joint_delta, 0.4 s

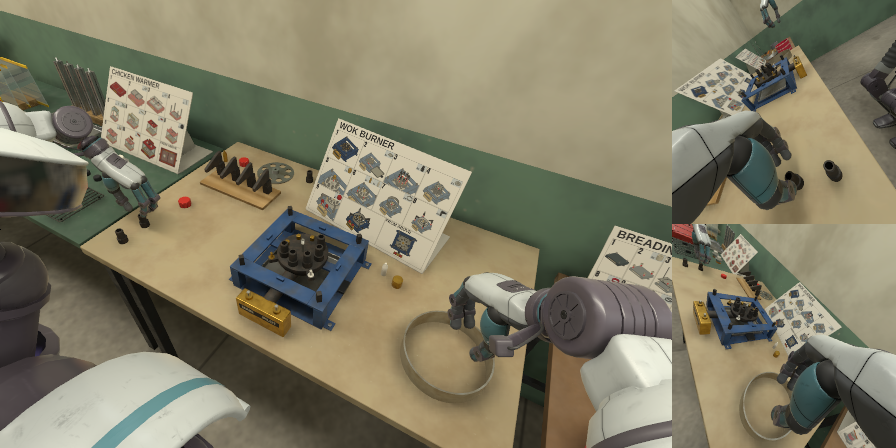R joints 90 104 -54 129 106 -54 -11, 505 -430 240, 0 0 -100, 81 58 0, 36, tips 21 30 153, 33 87 155, 9 86 154. L joints 77 89 -57 106 121 -62 -69, 559 476 73, 0 -1 -100, -27 96 -1, 34, tips 22 -31 153, 34 -85 154, 9 -86 155. Torso joints 389. Base. Camera 102 -351 768, 67 30 -68, 46 -88 6

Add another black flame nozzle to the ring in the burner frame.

R500499500500499499501501t500500500i500500500m500500500 L499492500493491493500498t500498500i500500500m500502500 B500500500
